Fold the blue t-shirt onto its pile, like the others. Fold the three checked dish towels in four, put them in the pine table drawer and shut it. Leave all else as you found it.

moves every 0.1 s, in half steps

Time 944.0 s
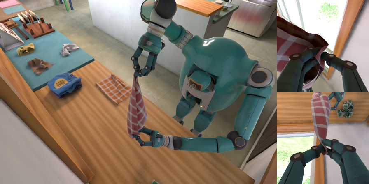C547 R496604372462584462569499428000t500498642i512507645m488505645e512587461 L494692351407463501498500400000t500504642i512493645m488494644e620696346

Lm500517491
hold
Lm500517491
hold
hold
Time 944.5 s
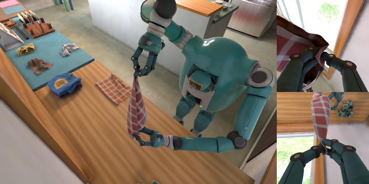C547 R496604372462584462569499428000t500498642i512507645m488505645e512587461 L494692351407463501498500400000t500504642i512493645m488495644e620696346

Lt500479487
hold
hold
Li500519490
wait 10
R502508504506490503500 L507496496500498486500
R502514507510478504500 L514494494499498472500
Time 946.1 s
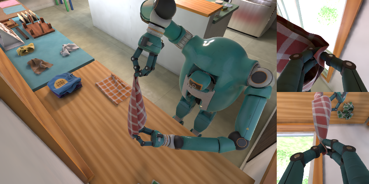C547 R496605373463585463573502431000t500498642i512507645m488505645e512588461 L495691350405469500500500400000t500503642i512493645m488494644e622696346

R502516507510478504500 L518492495501500470500
R500516508509482503500 L513482510499504477500e530560547
R499516507509482503500 L512482511498504482500e508584593
R498518511510480504500 L516488498498500476500e492580613
R499520513509476505500 L519490488499498469500e483548588
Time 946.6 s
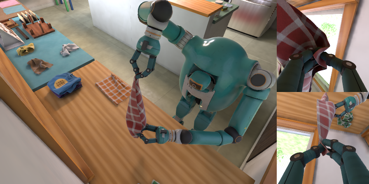C547 R497610375467587463584510447000t500498642i512506645m488505645e509590463 L499688351400492502498499400000t500503642i512493645m488494644e628712362

R498528514507472504500 L522490488500498465500e483516539
R495530514506468503500 L520490494499502466500e486496500
R493532519504468501500 L515486495498504468500e485482478
R491534521504468501500 L517484497498506468500m500518491
R491538524504468501500 L518480498498506468500
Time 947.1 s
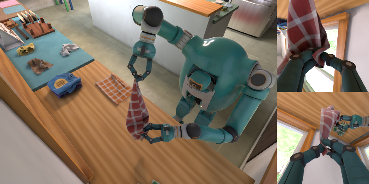C547 R495619380476588459596515475000t500498642i512506645m488505645e503595471 L505686349403523505495499400000t500502641i512493645m488494645e624711363

R489538523503468500500 L518482498498506468500
R487538526503470500500 L518482498498506468500
R487538526504468501500 L518480498499506466500
R487538526504468501500 L521478498499506466500
R487538526504468501500 L523478497498506468500
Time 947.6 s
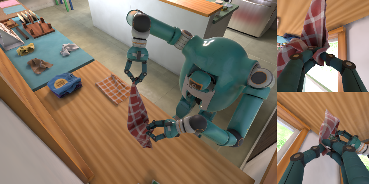C547 R492628386486589457599516501000t500498642i512506645m488506645e496603480 L510681349413549508490500400000t500502641i512493645m488494645e618699351

R487536526501470501500 L524476498492512473500
R487534526497472500500 L527474498487520482500
R485536527497474500500 L530472498484526488500
R485536527497474500500 L531468496484526488500
R485534527497474500500 L531466496484526488500
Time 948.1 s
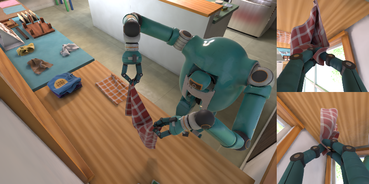C547 R489638393497589454595517527000t500498642i512506645m488506645e492611490 L518674348425565516472491404000t500502641i512494644m488494645e616687341

R484534526497474500500e495518537 L532464498484526488500
R482534527497472500500 L535462498485526486500
R482534527497472500500 L538458497485526486500
R482534527496474502500 L540454499484528488500
R481534529496474502500 L540454499484526488500i500518491e508434471
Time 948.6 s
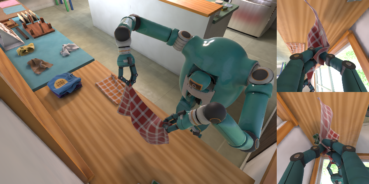C547 R484649401510587452584519551000t500498642i512506645m488506645e491617499 L529662348440577523446482418000t500502641i512494644m488494645e615673334

R481532529497474500500 L542454499484526488500e520420464
R481530529497474500500 L542452499484526488500e526414464
R488524519499482501500 L530468498491518492500e518442478
R493510507
hold
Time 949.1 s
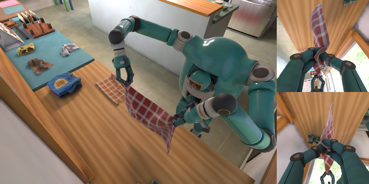C547 R481654406516586452575521563000t500498642i512506645m488506645e491621504 L537654348449583524433479429000t500502641i512495644m488494645e620657327

hold
hold
hold
hold
hold
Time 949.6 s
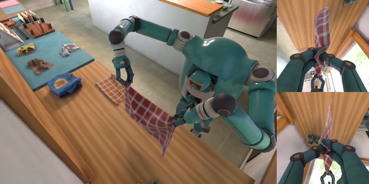C547 R481654406516586452575521563000t500498642i512506645m488506645e491621504 L537654348449582524433480429000t500502641i512495644m488494645e620658328

L500500500499500499500
hold
hold
hold
hold
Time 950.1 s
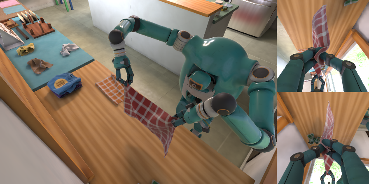C547 R481654406516586452575521563000t500498642i512506645m488506645e491621504 L537654348449583524433480429000t500502641i512495644m488494645e620657328

hold
hold
hold
hold
hold
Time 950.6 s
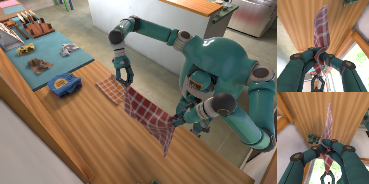C547 R481654406516586452575521563000t500498642i512506645m488506645e491621504 L537654348449583524433480429000t500502641i512495644m488494645e620657328

hold
B499499500
B495495500
B490489500
B484483500
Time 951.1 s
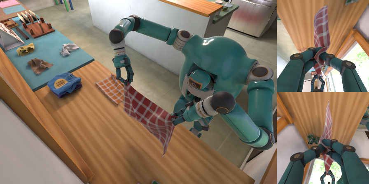C547 R481654410516586452575521563000t500498642i512506645m488506645e491621507 L537655351449583524433480429000t500502641i512495644m488494645e620657331

B479478500
B475473499
B472469499
B469467499
B468466500
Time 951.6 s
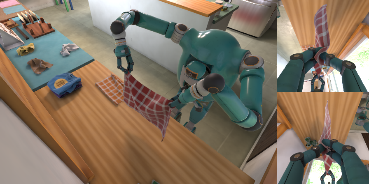C547 R481654430516586452575521563000t500498642i512506645m488506645e491621527 L536655371449583524433480429000t500502641i512495644m488494645e619657351

B467465500
B468465500
R500500500 B469467499
B472470499
B475473500
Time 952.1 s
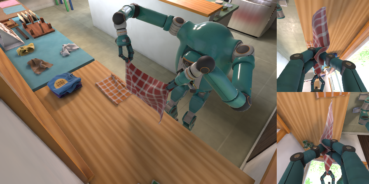C547 R480654456516586452575521563000t500498642i512506645m488506645e491621553 L536654397450583524433479429000t500502641i512495644m488494645e619657376

B479477500
B484483500
B490489500
B495495500
hold
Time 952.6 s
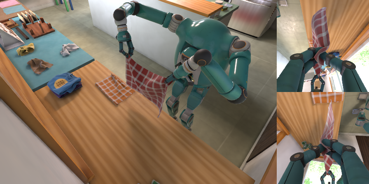C547 R481654467516586452575521563000t500498642i512506645m488506645e491621564 L536654408449583524433479429000t500502641i512495644m488494645e619657387

hold
hold
hold
hold
hold
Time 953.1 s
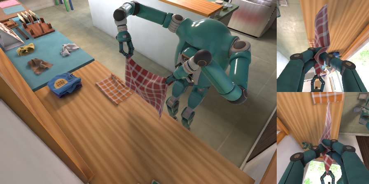C547 R481654467516586452575521563000t500498642i512506645m488506645e491621564 L536654408449583524433480429000t500502641i512495644m488494645e619657387

hold
hold
E500501
E500516
E500543
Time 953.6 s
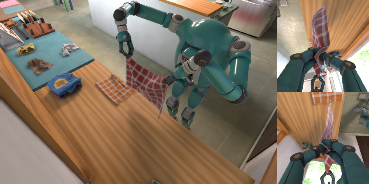C547 R481654467516586452575521563000t500498642i512506645m488506645e491621564 L536654408449583524433480429000t500502641i512495644m488494645e619657387

E500569
E500579
E500564
hold
hold
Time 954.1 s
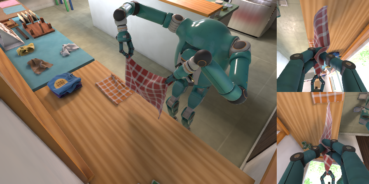C547 R481654466516586452575521563000t500498642i512506645m488506645e491621564 L536654408449583524433480429000t500502641i512495644m488494645e619657387

hold
hold
hold
hold
hold
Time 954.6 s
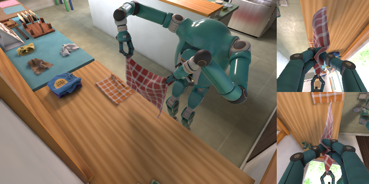C547 R481654466516586452575521563000t500498642i512506645m488506645e491621564 L536654408449583524433480429000t500502641i512495644m488494645e619657387

hold
hold
hold
hold
hold
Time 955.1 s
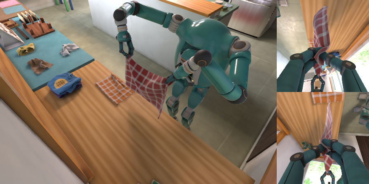C547 R481654466516586452575521563000t500498642i512506645m488506645e491621564 L536654408449583524433480429000t500502641i512495644m488494645e619657387

hold
hold
R530498500 L531498496499500499500e536488485
R557500498 L563500491497500497500e573476472
R568504498503498500500 L576504489498500496500e583476473
